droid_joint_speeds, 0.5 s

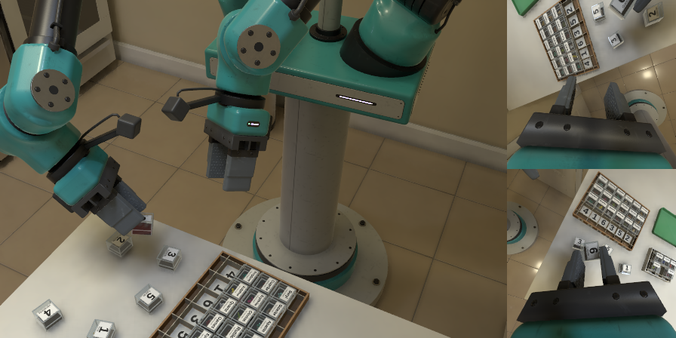R joints -8 55 69 27 60 50, 729 -58 916, -7 68 -73, 83 45 33, 27. L joints -17 40 100 119 -31 -159, 630 48 943, 47 3 -88, -58 -74 -34, 48. Camera 1160 309 1488, -68 -29 -67, -39 92 0

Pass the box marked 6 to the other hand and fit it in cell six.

[-0.16, 0.10, -0.18, -0.21, 0.29, -0.29, 1.00, -0.01, 0.11, -0.15, 0.01, 0.00, -0.01, 0.49]
